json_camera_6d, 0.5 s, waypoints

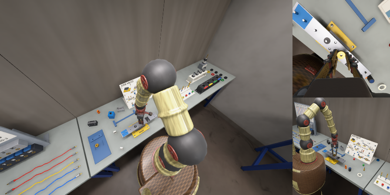R -43 221 919, 0 63 78, 17 -77 62, 28. Base. Camera 1822, 0 -62 -78
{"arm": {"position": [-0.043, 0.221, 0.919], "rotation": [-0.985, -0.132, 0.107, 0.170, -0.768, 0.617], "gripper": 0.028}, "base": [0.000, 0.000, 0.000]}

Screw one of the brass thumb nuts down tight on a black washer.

{"arm": {"position": [-0.042, 0.221, 0.919], "rotation": [-0.967, -0.198, 0.162, 0.256, -0.754, 0.605], "gripper": 0.019}, "base": [0.000, 0.000, 0.000]}
